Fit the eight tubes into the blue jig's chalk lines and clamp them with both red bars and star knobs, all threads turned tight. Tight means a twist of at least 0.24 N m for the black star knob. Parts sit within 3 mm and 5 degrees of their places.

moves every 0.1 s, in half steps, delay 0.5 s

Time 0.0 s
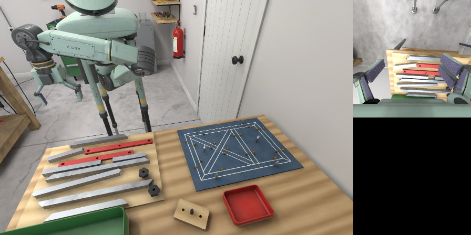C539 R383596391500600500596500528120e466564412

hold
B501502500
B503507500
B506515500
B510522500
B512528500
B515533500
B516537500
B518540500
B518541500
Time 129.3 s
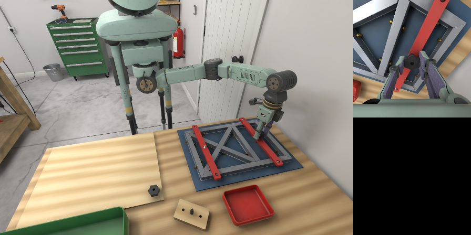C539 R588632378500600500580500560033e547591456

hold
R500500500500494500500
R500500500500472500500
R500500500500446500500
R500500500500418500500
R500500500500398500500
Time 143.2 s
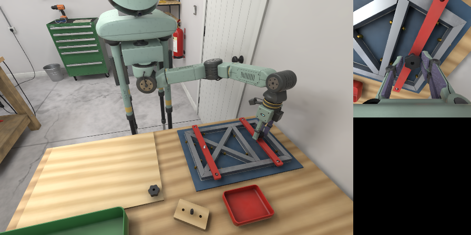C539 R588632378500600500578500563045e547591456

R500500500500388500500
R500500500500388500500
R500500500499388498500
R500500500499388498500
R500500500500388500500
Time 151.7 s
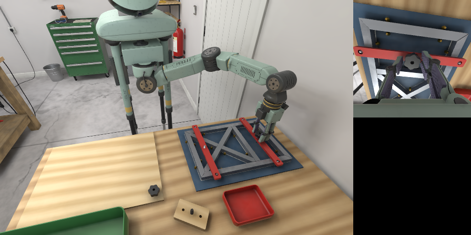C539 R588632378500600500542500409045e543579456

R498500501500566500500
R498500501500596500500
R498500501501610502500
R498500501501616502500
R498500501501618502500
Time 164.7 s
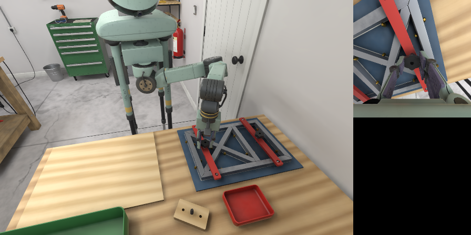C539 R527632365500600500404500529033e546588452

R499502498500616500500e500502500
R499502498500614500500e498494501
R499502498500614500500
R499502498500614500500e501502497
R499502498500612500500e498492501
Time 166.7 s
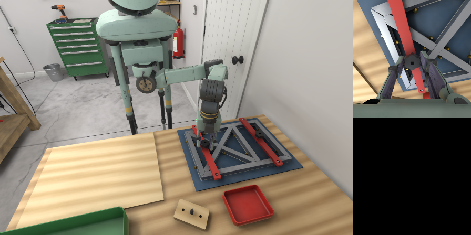C539 R527632364500600500600500494040e546590451

R502500499500394500500
R500500500500390500500e491466508
R500500500500386500500
R500498500500390500500
R500500500500390500500
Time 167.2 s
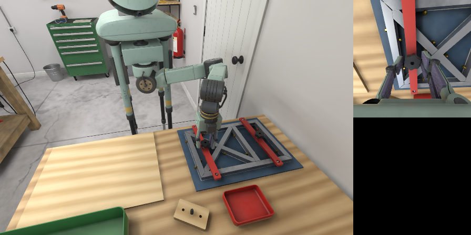C539 R527632365500600500597500523044e546588451

R500500500500390500500
R500500500500390500500e499494503
R500500500500388500500
R500500500500386500500e499498503
R500500500499388498500e501504502
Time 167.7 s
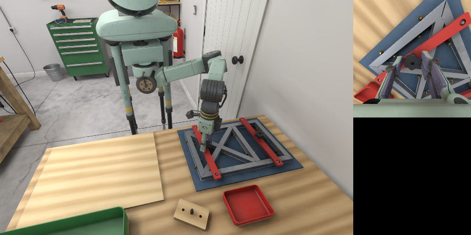C539 R527632365500600500533500594044e544580453

R500500500499388498500
R500500500500390500500e502504499
R501498502500388500500
R500500500500388500500e504510502
R500500500500388500500e503506501
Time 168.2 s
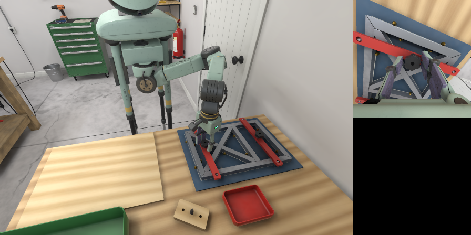C539 R527632365500600500438500578044e542576453

R500502500500388500500
R500500500500388500500e500500500
R500498500500386500500
R500500500500386500500e503508501
R500500500500388500500e501504502
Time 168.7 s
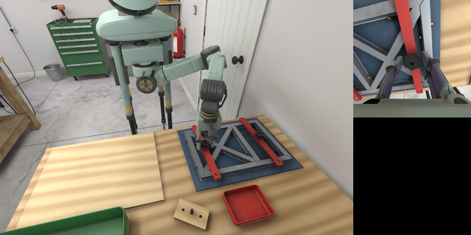C539 R528632365500600500401500488045e542576453

R500502500500390500500e501502502
R500500500500388500500e502504499
R500500500500406500484
R500500500500442500500
R500500500500490500500
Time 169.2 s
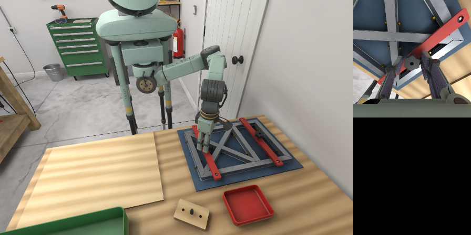C539 R528632365500600500460500409044e542576453

R500500500500544500500
R502500499500582500500
R500500500500600500500
R499500498500604500493e512538492
R499500498500606500504
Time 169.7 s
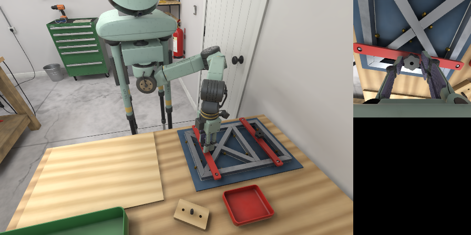C539 R527632365500600500542500409041e542576454

R500500500500606500500
R502500499500606500500
R502500499500606500500e502512496
R501500497500606500500e498494501
R499500498500606500500
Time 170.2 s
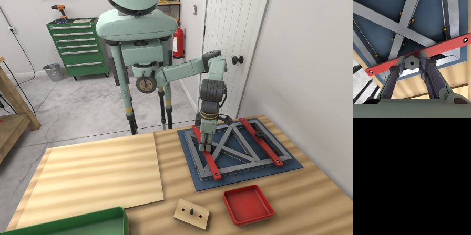C539 R527632365500600500476500403034e544582453

R501500497500608500500
R502500499500606500500e498492501
R502500499500608500500
R501500497500606500500
R501500497500606500500e499496503
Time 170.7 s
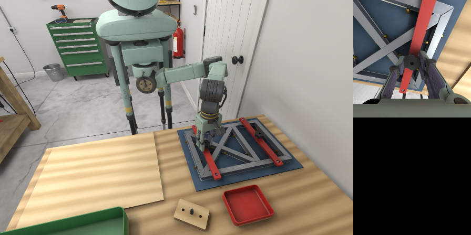C539 R527632365500600500407500464034e545586452

R501500497500606500500e497486502
R501498497500604500500
R501498497500608500500e502506499
R499498498500606500500e498492501
R499498498500608500500
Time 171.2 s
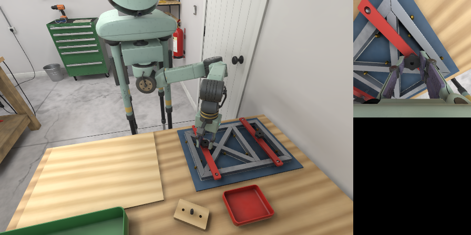C539 R527632365500600500418500557033e546588452

R501498497500606500500e499498498
R501498497500606500500e497488499
R499498498500604500500
R499498498500604500500
R499498498500604500500
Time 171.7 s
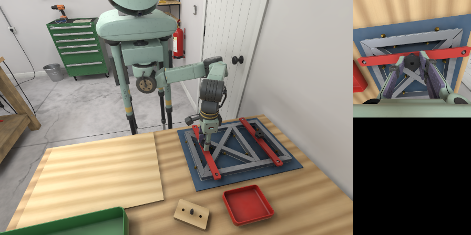C539 R527632365500600500500500600033e545587452

R499498498500604500500
R499498498500596500500
R499498498500572500500
R499498498500534500500
R499498498500510500500
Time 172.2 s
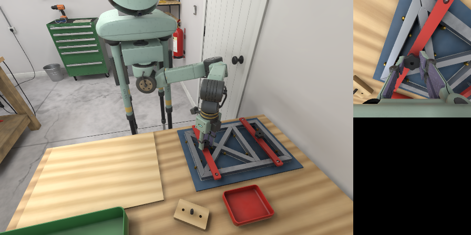C539 R527632365500600500582500558033e546588452

hold
hold
R499498498500498500511
hold
hold
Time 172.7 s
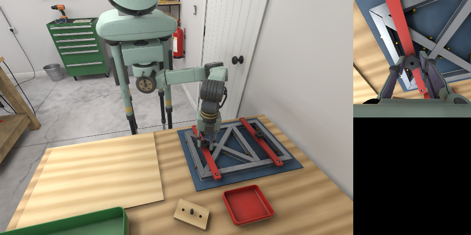C539 R527632365500600500600500491033e547593450

R501500502500500500500
hold
R500500500
R500500500500486500500
R500500500500460500500
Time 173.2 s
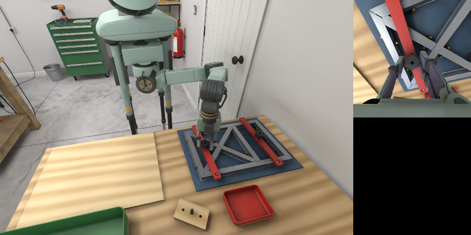C539 R527632365500600500600500491040e547593450

R500500500500430500500
R500500500500406500500
R500500500500394500500
R500500500500390500500e493466507
R500500500500388500500
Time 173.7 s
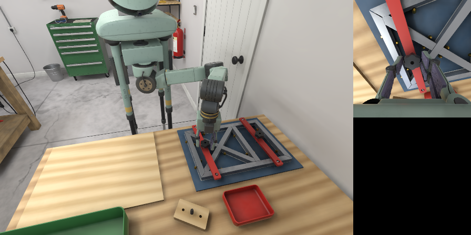C539 R527632365500600500600500494045e547592450

R500498500500386500500
R500500500500386500500
R500500500500388500500
R500500500500386500500
R500500500498388501500
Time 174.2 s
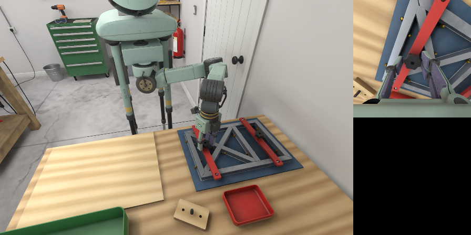C539 R527632365500600500572500569045e545587452

R500500500500386500500e498494504
R500500500500388500500
R500500500500390500500e498496501
R500498500499390498500e501502502
R500500500500388500500
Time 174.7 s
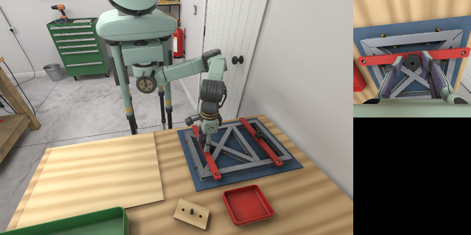C539 R527632365500600500478500598045e543578453

R500500500500388500500e503506501
R501500502500386500500
R500500500500388500500e500500500
R500500500500388500500e502504499
R500500500500390500500
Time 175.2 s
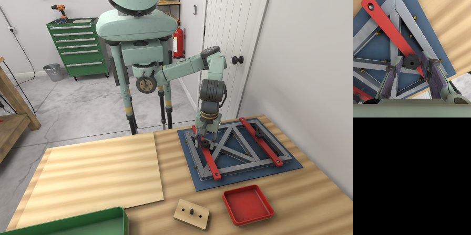C539 R527632365500600500405500532045e542577453

R500500500500388500500e502504499
R500500500500388500500
R500502500500388500500e503508501
R500500500500386500500e502504499
R500500500500406500484
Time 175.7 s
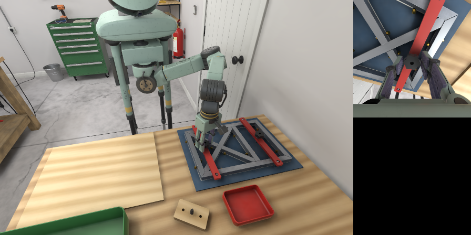C539 R527632365500600500423500436045e542577454

R500498500500444500500
R500500500500492500500
R500500500500544500500
R500500500500580500500
R500500500500598500500
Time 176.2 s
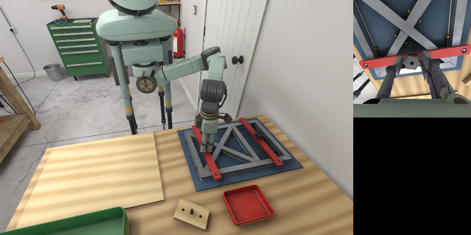C539 R527632365500600500515500401045e543577454

R502500499500604500500e511536491
R502500499500604500500
R501500497500604500490
R501500497500604500500
R501500497500604500500
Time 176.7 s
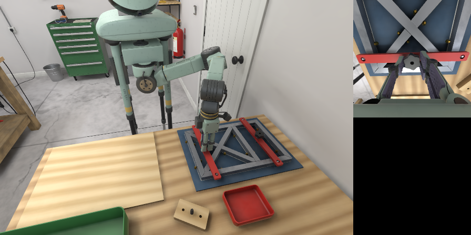C539 R527632365500600500510500400037e543577454

R501500497500604500500e501504497
R501500497500606500500e499496503
R501498497498606501500
R501498497498606501500e499496503
R501498497500604500500e498492501
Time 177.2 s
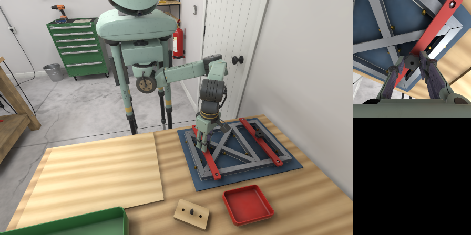C539 R527632365500600500424500435036e545586452

R499498498500604500500
R499498498500604500500e501504497
R499498498500606500500e497486502
R501498497500606500500
R501498497500606500500
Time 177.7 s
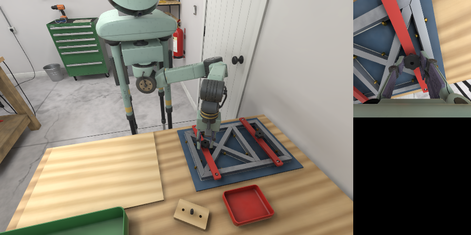C539 R527632365500600500403500525036e545587452

R499498498500604500500e498494501
R499498498500606500500
R499498498500606500500
R499498498500606500500e499494498
R499498498500606500500e497484502
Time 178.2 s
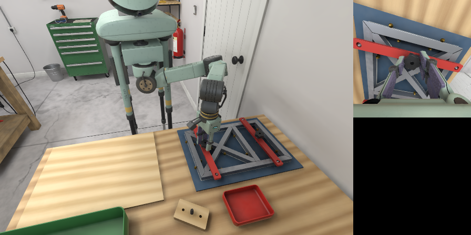C539 R527632365500600500464500593036e545586452

R499498498500606500500
R499498498500606500500
R499498498500600500500
R499498498500598500500
R500498500500574500500
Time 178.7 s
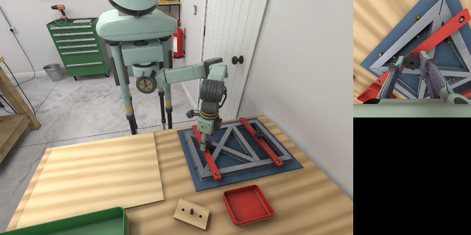C539 R527632365500600500555500583035e546587452

R500498500500536500500
hold
hold
R500498500500500500510
R500498500500500500509
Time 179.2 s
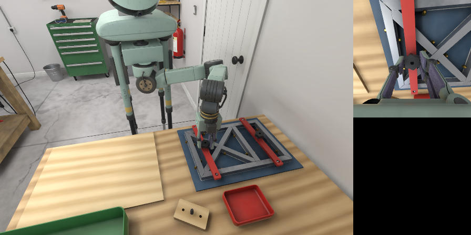C539 R527632365500600500600500505035e546591451

hold
R500500500
R500500500500494500500
R500500500500472500500
R500500500500446500500
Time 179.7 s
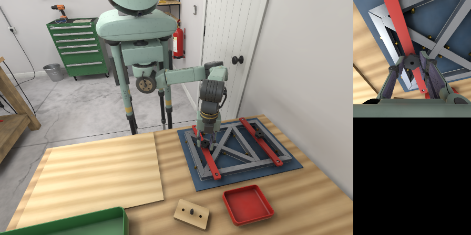C539 R527632365500600500599500489037e546592450

R500500500500418500500
R500500500500398500500
R500500500500388500500
R500500500500388500500e492466510
R500500500500388500500
